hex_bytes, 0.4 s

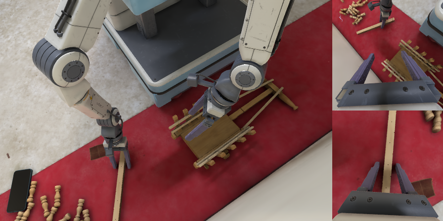R -270 856 183, -1 87 -50, -100 0 2, 48. L 12 586 241, -49 87 -11, 14 21 97, 80. Camera 875, -9 89 44, 99 10 0

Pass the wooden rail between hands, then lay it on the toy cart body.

8087FE7FC800800800FFF800800800800800800000
